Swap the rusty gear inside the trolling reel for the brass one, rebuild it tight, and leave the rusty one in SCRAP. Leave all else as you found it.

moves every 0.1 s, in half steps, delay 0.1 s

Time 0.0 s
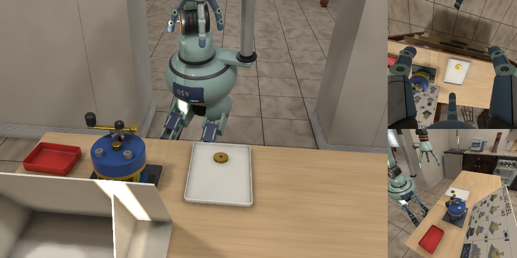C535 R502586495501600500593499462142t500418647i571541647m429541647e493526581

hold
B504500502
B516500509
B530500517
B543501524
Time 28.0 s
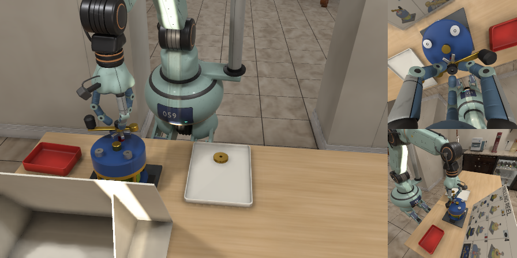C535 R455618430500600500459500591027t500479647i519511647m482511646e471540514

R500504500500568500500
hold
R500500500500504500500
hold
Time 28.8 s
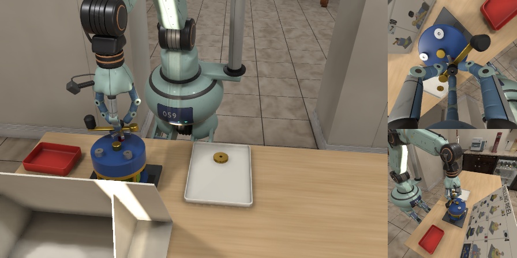C535 R455618430500600500490500599023t500481647i517510647m483510646e471540514

R500500500502420502500t500501500i495497500m499500500
R500500500502400502500i499500500m501500500
R500500500500388500500t500506497i494497497m507496497
R500500502500382498500t500512495i488492493m513493494
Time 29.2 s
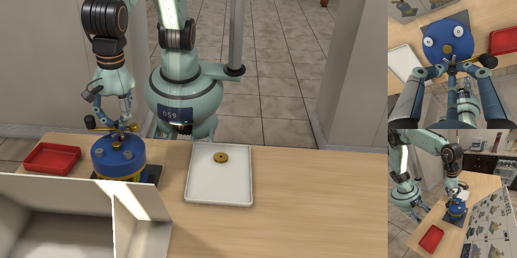C535 R455619430500600500432500573020t500482647i515509647m483509647e471540513

R500500500502382500500t500515493i484490490m517491491
R500500500502382500500
R498498500502382500500
R498498500500382500500t500513494i485490491
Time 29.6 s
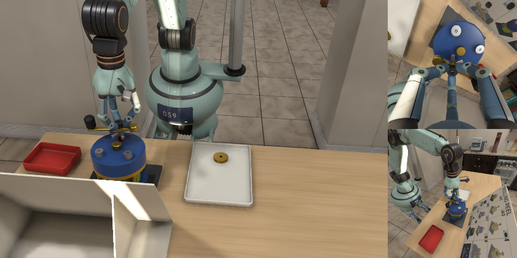C535 R455619430500600500400500492017t500484646i514508646m484508646e471540514

R498498500500382500500m516493492
R498498500502382500500
R498498500502380500500
R498498498500382500500
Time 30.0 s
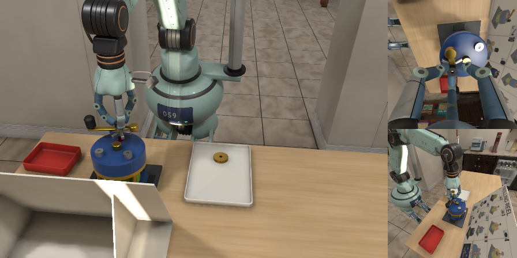C535 R455619430500600500444500417017t500484647i514508646m484507646e471540514

R498498498500382500500
R498498498502380500500
R498498498502382500500
R500498498500380500500
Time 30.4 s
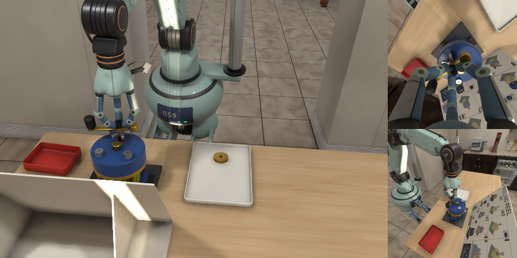C535 R455619430500600501530500405017t500484647i514507646m485508646e471540514

R500500498500382500500
R500500498500382500500
R500498498500382500500
R500498498502380500500
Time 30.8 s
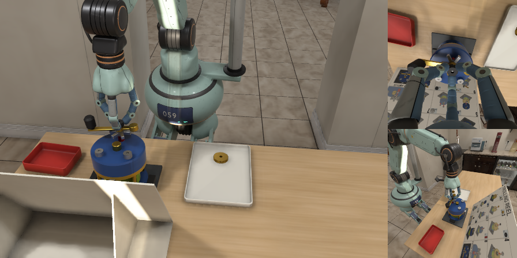C535 R455619430500600500593500463016t500484647i514507646m485508646e471540514

R500498498502380500500
R500500498500384500500
R500500500500382500500
R502498500500382500500
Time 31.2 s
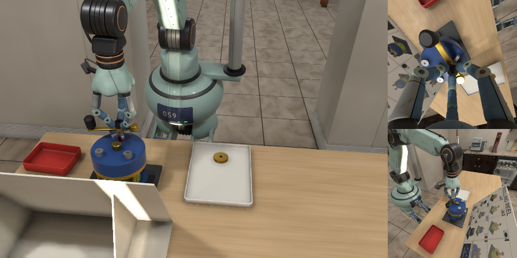C535 R455619430500600500587500550016t500485647i514508646m485508646e471540514

R502498500502390500500
R500500500500432500500
R500500500500476500500
Rt500510494i487491492m513494493
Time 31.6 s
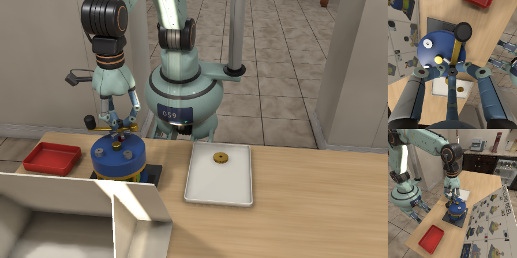C535 R455618430500600500539500592016t500485647i514508646m485508646e471540514

Rt500509496i489492494m511496495
R500498500500504500500t500507497i492494495m508497496
R500496500500518500500t500502499i497498499m503499499
R500494500500536500500t500499500i500501500m499500500
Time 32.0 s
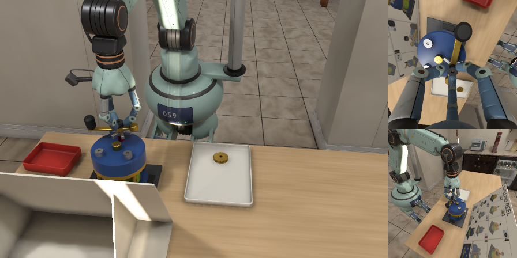C535 R455618430500600500542500591018t500484647i515508647m485509646e471540514

R500492500498558500500t500497500i502502500m497501500
R500492502498580500500t500496500i502503500m496501500
R502496502500598500500
R502500500500608500500i501501500m499500500
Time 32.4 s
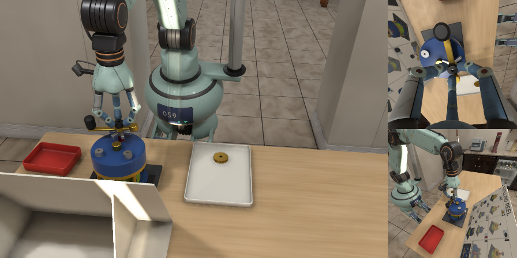C535 R455617430500600500580500560024t500481647i517510647m482510646e471539514

R500500498500614500500t500499500
R498500500498614500500t500499500m501500500
R500500500498612500500
R500500500500616500500m500501500
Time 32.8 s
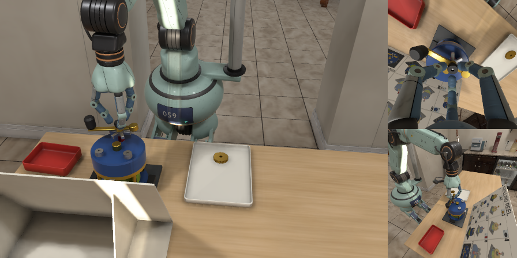C535 R455617430500600500600500490026t500479647i518510647m481510646e471539514

R500500500500614500500
R500500500500614500500
R500500500498614500500
R500500500498614500500
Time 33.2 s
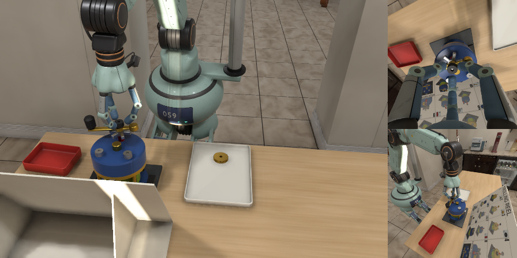C535 R455617430500600500548500412026t500479647i518510647m481511646e471540514

R500500500500614500500
R500500500500612500500
R500500500498614500500
R500500500498614500500
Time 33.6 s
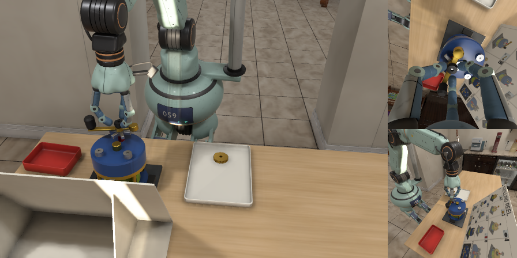C535 R455617430500600500465500406027t500479647i518510647m481511647e471540514

R500500500498614500500
R500500500500614500500
R500500500500614500500
R500500500498614500500
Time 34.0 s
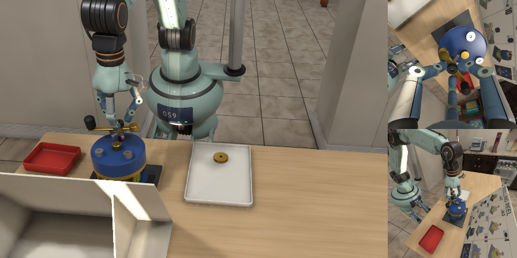C535 R455617430500600500410500456027t500479647i518510647m481511647e471540514

R500500500498614500500
R500500500498614500500
R500502500500614500500
R500502500500612500500
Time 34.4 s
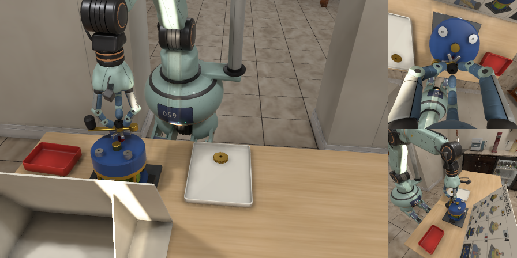C535 R455617430500600500413500549027t500479647i518510647m481511647e471539514

R500504500498614500500
R500504500498606500500
R500502500500566500500
R500502500500522500500
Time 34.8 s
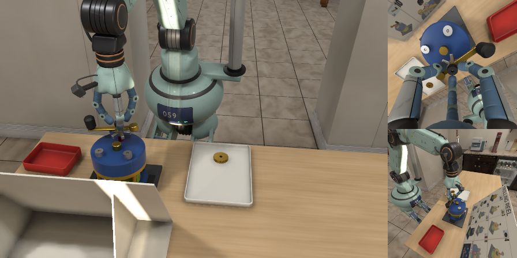C535 R455618430500600500474500597027t500479647i518510647m481511647e471539514

hold
hold
R500500500500494500500t500505500i495497500m504498500
R500502500500486500500
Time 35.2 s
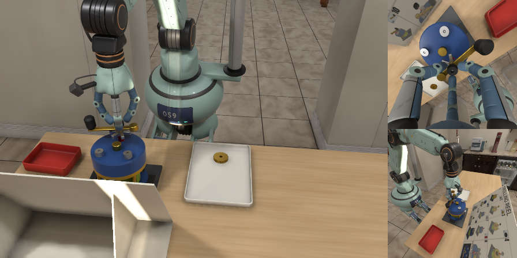C535 R455618430500600500478500597026t500479647i518510647m481511647e471539514

R500502500500474500500t500506500i495497500m504497500
R500500500500462500500t500506500i499499499m502499500
R500500500502446500500t500505498i493496496m506497497
R500502500502430502500t500509495i487492493m512494494
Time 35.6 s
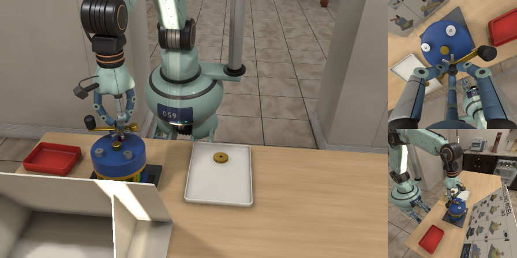C535 R455618430500600500456500590019t500484648i515509648m483509647e471539514

R500502500500410500500t500510494i486491492m514493492
R500500502500396500500t500509495i488492493m513494493
R500500502502388500500t500510495i487492493m514493493
R500500500502386500500t500511494i485492491m515493492
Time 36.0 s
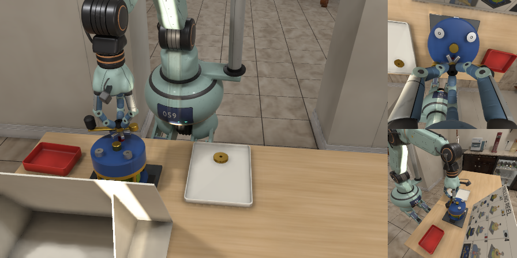C535 R455618430500600500408500540017t500484646i514508647m485509646e471540514

R500500500500386500500t500512493i483491490m516492491
R498498500500386500500t500512494
R498498500502386500500i484491491
R498498500502386500500
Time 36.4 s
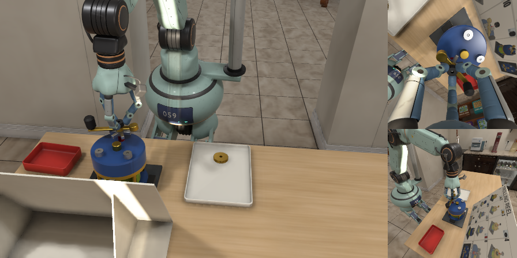C535 R455618430500600500406500466017t500484646i513508646m485509646e472539514

R498498500502388500500
R498498500502384500500
R498498500500386500500
R498498500500386500500
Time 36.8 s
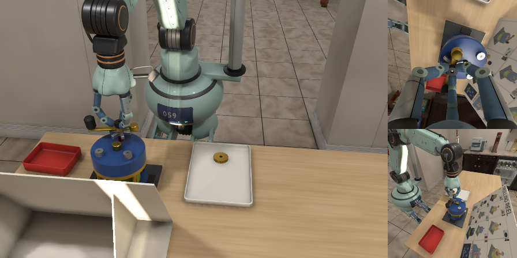C535 R455618430500600500476500403017t500484646i514508646m485508646e471540514

R498498498502388500500
R500498498502386500500
R500498498500386500500
R500498498500388500500
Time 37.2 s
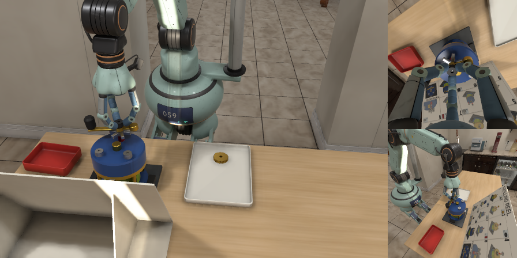C535 R455618430500600500558500419017t500484646i514507646m485508646e471540514

R500498498500388500500
R500500498500386500500
R500500498500386500500
R500498498502386500500
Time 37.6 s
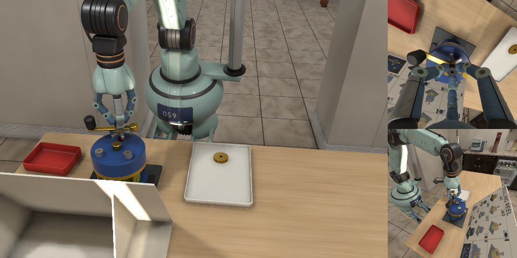C535 R455618430500600500600500490017t500484646i514508646m485509646e471539514

R500498498502386500500
R500498500500386500500
R500498500500386500500
R502498500500394500500
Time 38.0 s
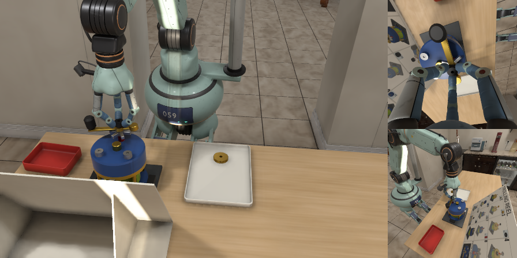C535 R455618430500600500572500569017t500484646i514507646m485509646e471540514

R500498500500434500500
R500498500500476500500
Rt500511495i486494493m513492493
Rt500509496i488495495m511493495
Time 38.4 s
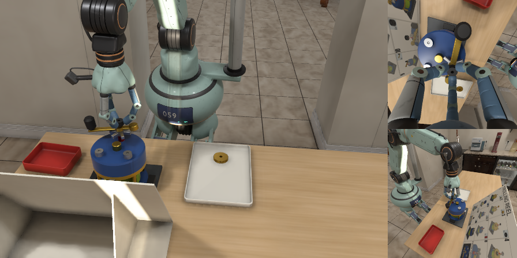C535 R455618430500600500539500592017t500484646i514507646m485509646e471539514

hold
R500482500
R500454500i488494494m512494494
R510444510500508500500
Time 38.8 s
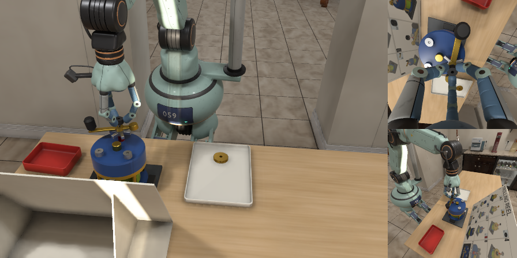C535 R455615430500600500539500592017t500484646i514508647m484509647e471539514

R527456529500520500500
R547478553500530500500
R568494575500538500500
R574518582500544500500i487494493m513493493
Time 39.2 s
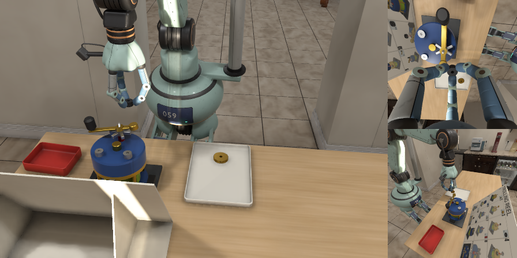C535 R463607438500600500554500584017t500484646i514508647m484509646e474534522

R569546577500544500500t500510495i486493492m515492492
R560572564500546500500t500512494i484492491m516491490
R549594554502548498500i484491491m517491490
R536608541502550498500
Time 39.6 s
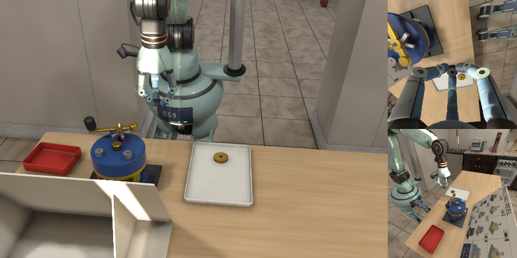C535 R477619454499600499580501560017t500484646i513508647m485509646e479527535

R527616529500552500500
R519620520500554500500
R513620513500556498500
R506602507498556498500
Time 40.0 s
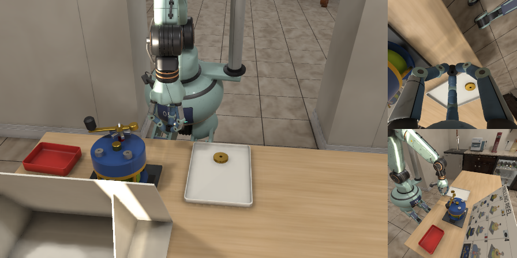C535 R483645460500600500597500524017t500484646i514508647m485509646e480529530

R503576503498556500500
R501552504500552500500
R500532502500542500500
R500516500500528500500t500510495i486493493m514492492
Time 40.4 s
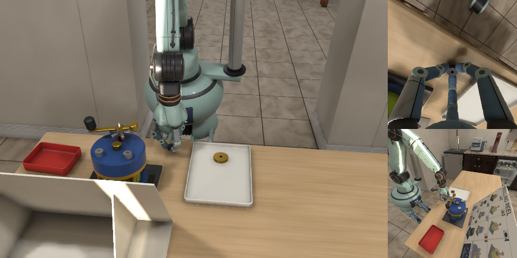C535 R483660461500600500599500484017t500484646i514508647m485509646e480534521

Rt500508496i489495494m512493494
R500502500t500509496i488495494
Rt500511495i486494493m514492492
R500500500500500500500t500513494i484493492m516491491
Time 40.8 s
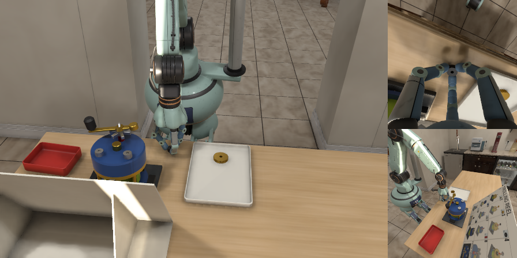C535 R483662461500600500597500476017t500484646i514508646m485509646e480535519

hold
hold
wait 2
Rt500507497i491496496m509495495
Rt500501500i499499500m501499500
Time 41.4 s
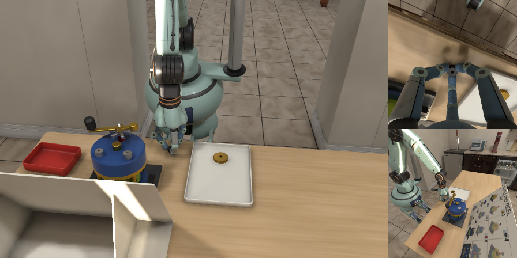C535 R483661461500600500597500476017t500484646i513508646m485509646e480535519

Rt500498500i502501500m498501500
Rt500496500i503502500m497502500
Rt500491500i509505500m493505500
Rt500488500i513508500m489506500
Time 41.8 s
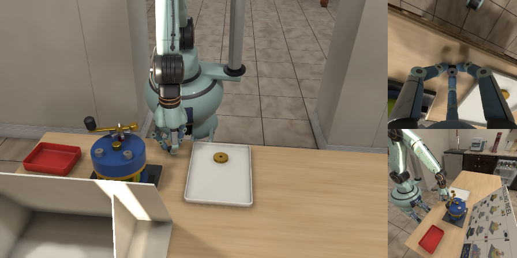C535 R483661461500600500597500476021t500482646i515509647m482510646e480535519

Rt500491500i514508500m492504500
Ri511506499m494503500
Ri507504499
Ri501500500m499501500
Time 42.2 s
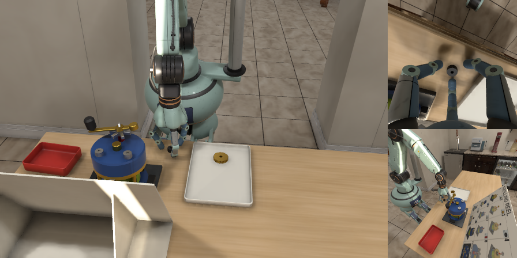C535 R483661461500600500597500476047t500470646i529517646m473515646e480535519

R500492500i497498501m500500501
R500474500i495497501
R498444500500508500500m501500500
R496408499500524498500
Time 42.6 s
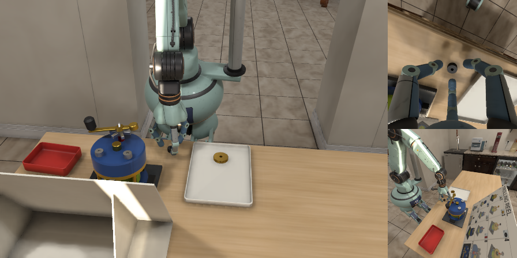C535 R483657461500600500597500475046t500470646i528516647m473515647e480534521

R490386494499544496500
R481374488501562494500
R469376480503574493500
R457384473505578493500
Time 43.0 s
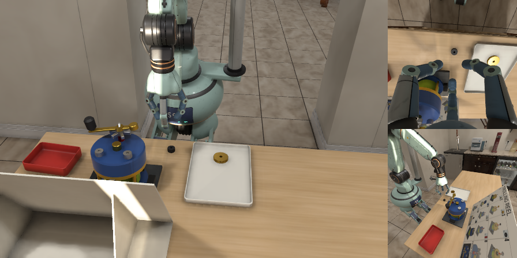C535 R480632459504600499581497442044t500470646i526515647m474515646e479527534

R443390464505582493500
R424404454505586493500
R409426445506588492500
R397446437508590492500
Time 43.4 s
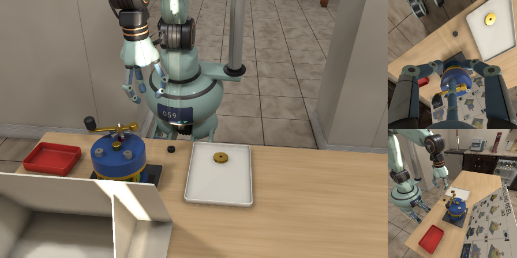C535 R467609451509600499531496405044t500470646i526515647m474515646e477527536

R393468434511588493500
R388486431511588493500
R398508439509580494500
R422532454507566496500
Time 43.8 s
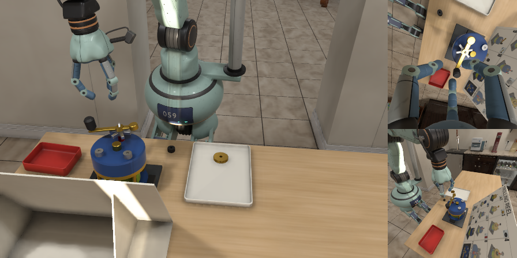C535 R444603437515599499467504406044t500470646i526515647m474515646e467536520

R453540472505544497500
R480532486502520500500
R495518497
hold
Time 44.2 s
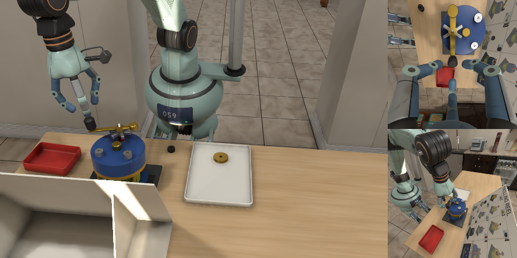C535 R435610432516599499443509418044t500470646i526515647m474515646e460544512

R500502500
hold
hold
R506522501
R510544500
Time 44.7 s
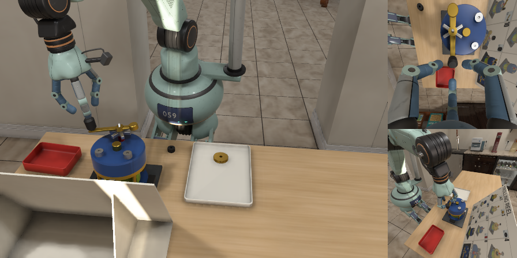C535 R435610432516599499443508418044t500470646i526515647m474515646e460544512

R508544498
R502532500
R500518500
hold
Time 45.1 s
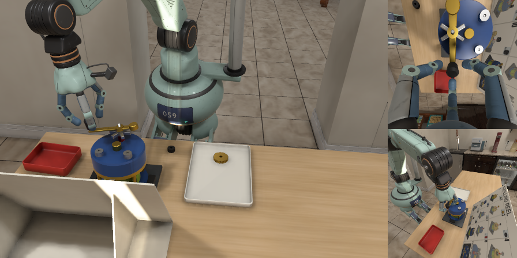C535 R437619432516599499443508418044t500470646i526515647m474515646e461544511

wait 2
Rt500505500i496498500m504498500
hold
Rt500505500i496498500m504498500
Rt500505500i496497500m504498500
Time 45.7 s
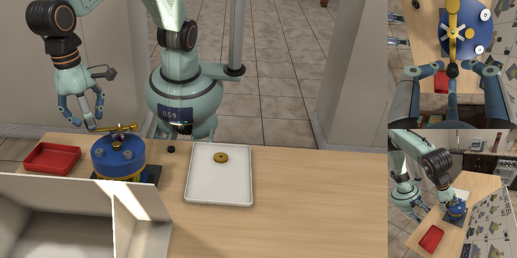C535 R437619432516599499443508418038t500474647i524514647m476514646e461544511

Rt500505500i496497500m504498500
Rt500505500i496497500m504497500
Rt500505500i495498500m504497500
Rt500505500i495498500m504497500
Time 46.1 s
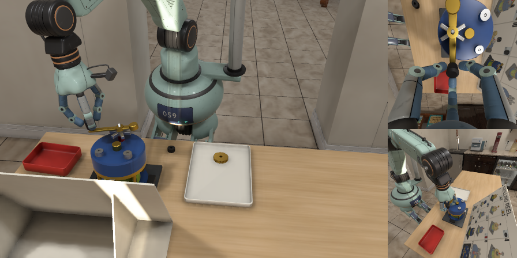C535 R437619432516599499443508418027t500480646i519511647m480512646e461544511

Rt500505500i495498500m504498500
Rt500501499i498499499m501499499
Rt500507497i491494495m508495496
Rt500513493i483490490m516491491
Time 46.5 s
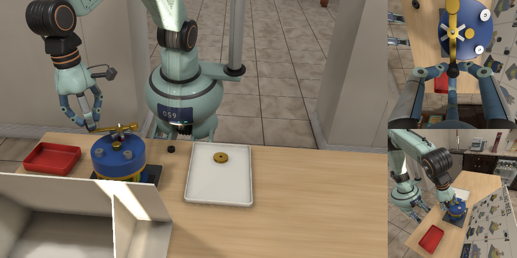C535 R437619432516599499443508418022t500482647i517510647m483510647e461544511

Rt500516491i479488487m520489488
hold
R500496500501500504500t500515492m518489489
R502490500501500512500
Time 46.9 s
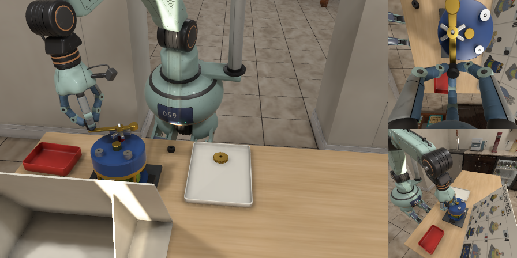C535 R437619432516599499443508418019t500484646i516509646m484509645e461544511

R506484501500500518500m518490490
R506480501501500522500
R506474499502500518500t500510496i486491493m512493494
R502470500i486491492
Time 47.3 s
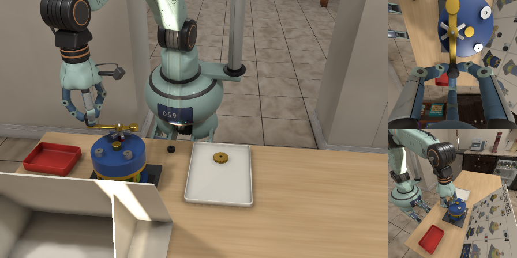C535 R438616432502600500443501418019t500484646i516509646m484509645e464542513

R500464500500500502500t500512495i484490491m514492493
R500460500t500514493i481490489m516491491
R513460505500514500500t500516492i480489488m518490490
R538464512500540500500
